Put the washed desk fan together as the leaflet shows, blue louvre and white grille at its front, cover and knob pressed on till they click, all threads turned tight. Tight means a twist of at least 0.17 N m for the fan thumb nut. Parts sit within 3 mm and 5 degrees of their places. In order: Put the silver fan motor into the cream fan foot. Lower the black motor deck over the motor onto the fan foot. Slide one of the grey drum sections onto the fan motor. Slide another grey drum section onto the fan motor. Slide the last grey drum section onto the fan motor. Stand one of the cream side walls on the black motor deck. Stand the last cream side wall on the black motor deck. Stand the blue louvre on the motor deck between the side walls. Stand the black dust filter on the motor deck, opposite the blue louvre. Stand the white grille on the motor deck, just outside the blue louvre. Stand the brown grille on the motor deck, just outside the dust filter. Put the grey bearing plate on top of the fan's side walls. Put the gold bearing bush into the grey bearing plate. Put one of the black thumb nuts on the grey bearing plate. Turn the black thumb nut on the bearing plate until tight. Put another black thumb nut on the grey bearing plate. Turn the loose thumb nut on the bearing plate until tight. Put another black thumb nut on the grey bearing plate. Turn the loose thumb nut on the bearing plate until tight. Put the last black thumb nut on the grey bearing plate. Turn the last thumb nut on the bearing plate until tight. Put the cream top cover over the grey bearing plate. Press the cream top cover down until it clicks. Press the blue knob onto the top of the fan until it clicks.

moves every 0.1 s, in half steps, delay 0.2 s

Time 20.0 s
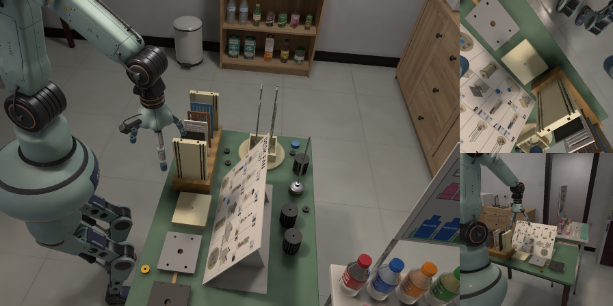C545 R456670429499600500474500597142t500418647i571541647m429541647e385562453

hold
R500492500
R503476501e500478500
R504462500e503458497
R507460502499500498500e505448496
R503472501500500500500e505456496
R495486498501500502500e505474496
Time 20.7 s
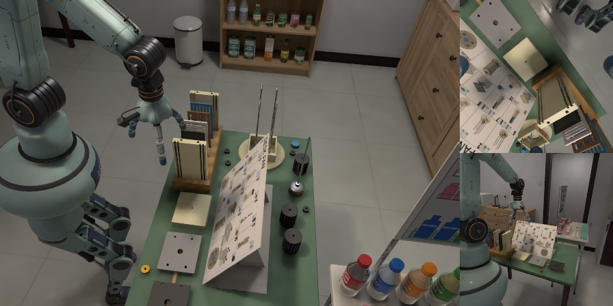C545 R456662429500600500474500597142t500418647i571541647m429541647e385555453

R492500497
hold
hold
hold
Rt500501500i499499500m501499500
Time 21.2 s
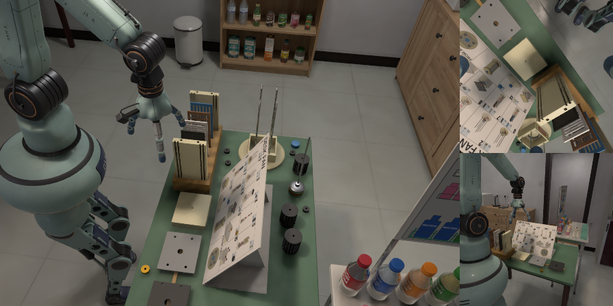C545 R455661429499600500474499597142t500418647i571541647m429541647e386552452

Rt500502500i495497501m505497501
Rt500521506i480489506m520489506
Rt500529507i480489505m520489505
Rt500529506i480489504m520489504
Rt500521502i480488502m520488502
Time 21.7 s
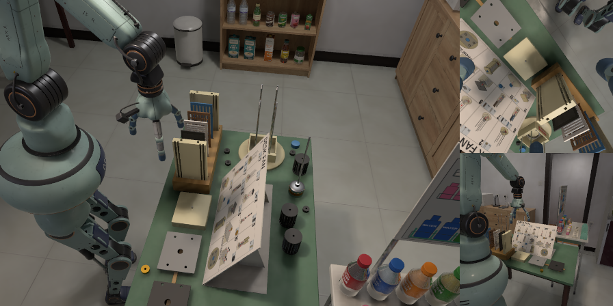C545 R456661429499600500474500597125t500429650i561535650m439535650e386552452

Rt500513500i481489500m519489500
Rt500509499i484491499m516491499
Rt500509498i489494498m511494498
Rt500510496i492495497m508495497
Rt500511496i494496497m506496497
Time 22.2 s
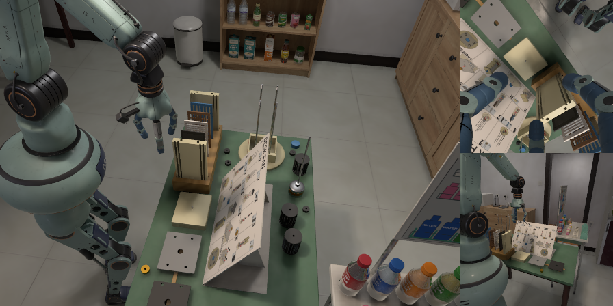C545 R456661429500600500474500597060t500460653i532519652m468519652e386552452

Rt500510495i495497497m505497497
Ri495497497m505497497
Ri497498498m503498498 B501500499
B505499491
B514497477
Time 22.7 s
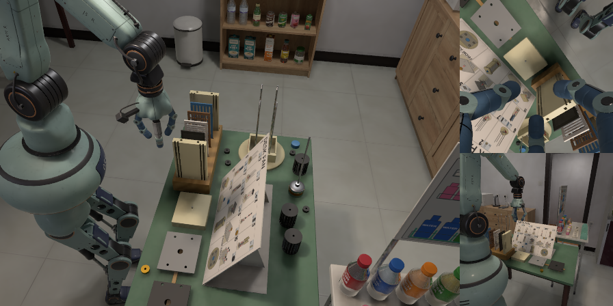C545 R456661429500600500474500597038t500473647i524514647m476514647e386552452

B524494461
B533492447
B538490437
B541489433
B540489434
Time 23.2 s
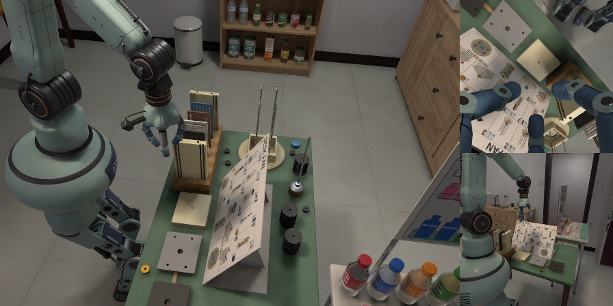C545 R464661418500600500487500599037t500473647i523513647m477513647e395552451

B537490439
B532492447
B524494460
B514496476
B505499491
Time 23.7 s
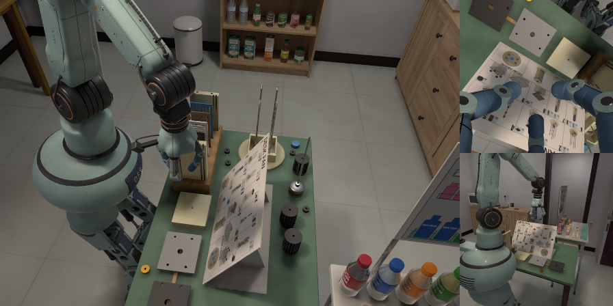C545 R474661397500600501510499599037t500473647i523513647m477513647e415552444

hold
hold
hold
hold
hold
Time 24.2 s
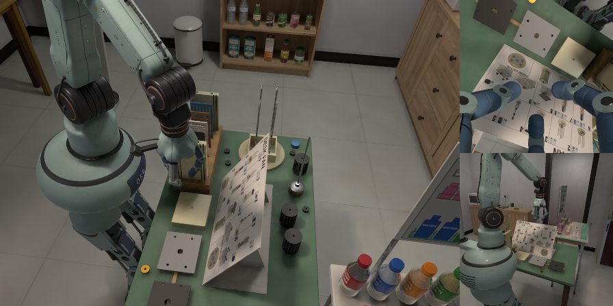C545 R475661395500600500513500599037t500473647i523513647m477513647e419552443

hold
R521500516500496500500
R547500532500490500500
R574500549500486500500
R592500562500482500500
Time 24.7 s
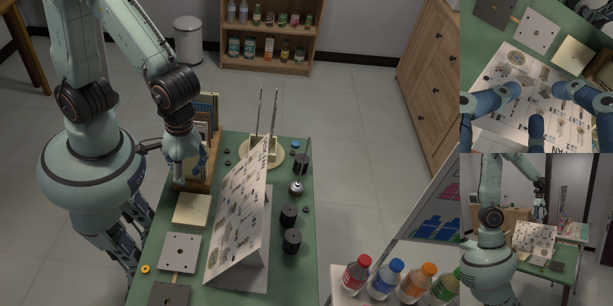C545 R480661398499600500509500600037t500473647i523513647m477513647e420552442

R600500570501480499500
R601500572501478499500
R601500572501478499500
R601502572501478499500
R600502570500480497500
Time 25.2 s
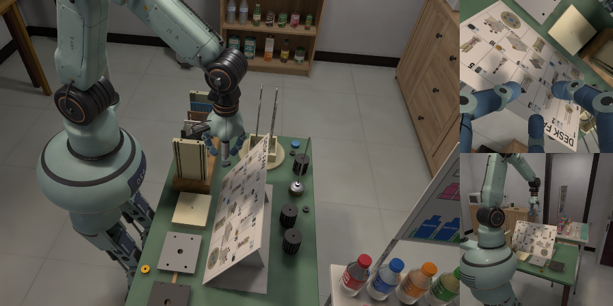C545 R503661414499600500492500600037t500473647i523513647m477513647e431555441

R601502572502482496500
R601502572503484497500
R602502569501486499500
R602504569501486499500
R602504569501484499500
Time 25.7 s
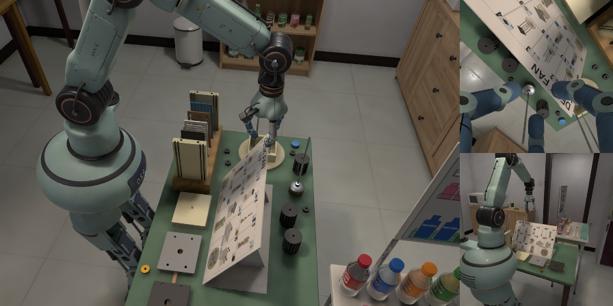C545 R531661434499600500475500597037t500473647i523513647m477513647e450562443

R603506570501482499500
R600514568500480497500
R589536562500476497500
R572556550501474499500
R543562528501482499500
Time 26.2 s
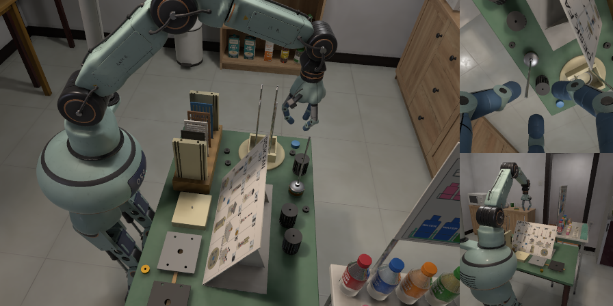C545 R560666454499600499457500590037t500473647i523513647m477513647e476583451

R515558507
R501536499
hold
hold
hold
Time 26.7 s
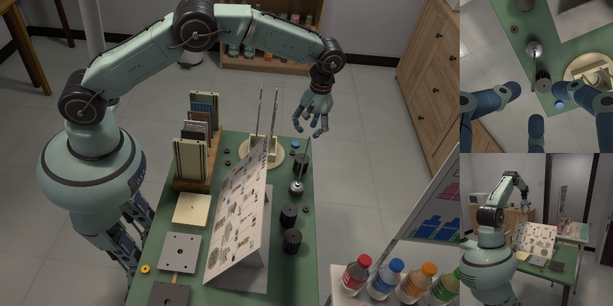C545 R566677458499600500450500586037t500473647i523513647m477513647e482592453

R501512499t500503499i496498499m504498499
R504526499500500497500t500507498i491495497m509495497
R507542499t500503499i496498499m504498499
R507552499t500506498i492496497m508496497
R503554500t500498501i503502501m497502501
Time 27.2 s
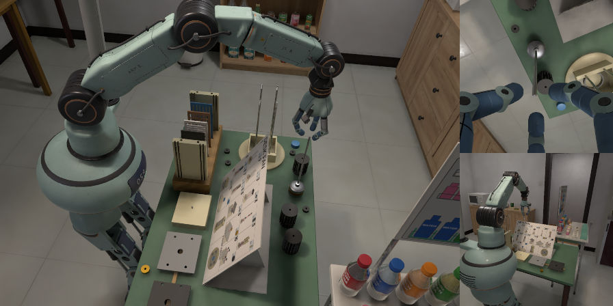C545 R567682458501600500450500586025t500478645i518510645m482510645e484593453

R501546501
R500534500i505503502m495503502
R500520500
R500508500
hold
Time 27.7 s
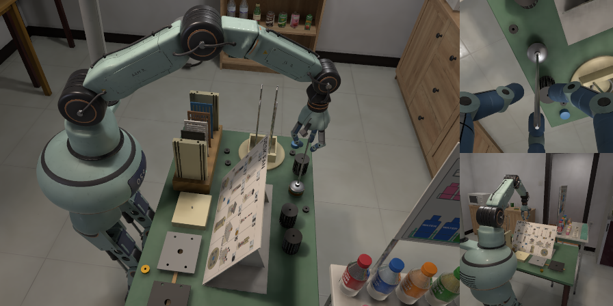C545 R567693458501600500450500586031t500476646i520512646m480512646e486598453

hold
hold
R499500501501500501500
hold
hold
Rt500504500i496498500m504498500
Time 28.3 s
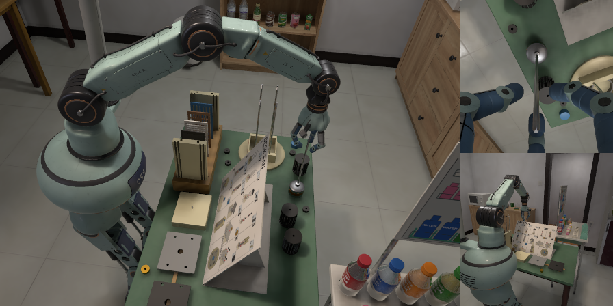C545 R567693458500600500450500586031t500476646i520512646m480512646e486598453

hold
Rt500504500i496498500m504498500
Rt500504500i496497500m504497500
Rt500504500i496497500m504497500
Rt500504500i496497500m504497500
Rt500504500i496498500m504498500
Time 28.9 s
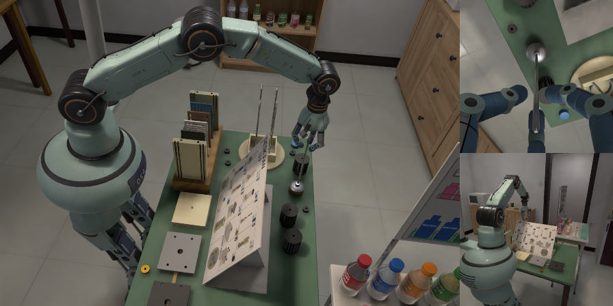C545 R567693458500600501450500586021t500482646i516509647m484509647e486598453

Rt500504500i496498500m504498500
Rt500504500i496498500m504498500
Rt500504500i495497500m505497500
Rt500504500i495497500m505497500
Rt500504500i495497500m501500500
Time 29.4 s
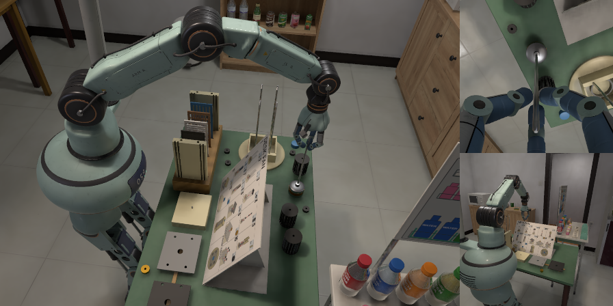C545 R567693458500600501450500586007t500488646i510506647m490506647e486598453

Rt500505500i499500499
Rt500503498i494497496m507496496
Rt500506496i490494493m513492492
Rt500506496i489493493m514491492
Rt500507496m512493493
hold
Ri489495494
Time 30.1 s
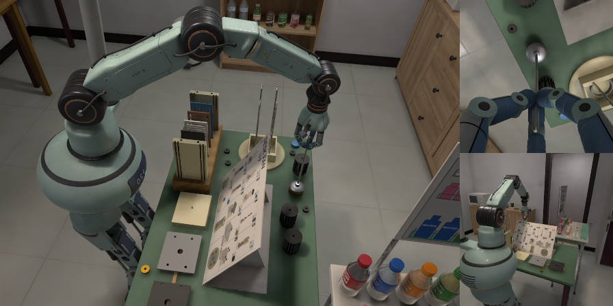C545 R567694458500600501450500586001t500491646i507503646m492505647e486598453

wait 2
R499494499
R499488499
R500480500t500508496m512493493
R500472500t500509495i487494492m513492492
R500460500t500510494i486493491m515491490
R497446500t500511494i485493491m516491490
R497432500
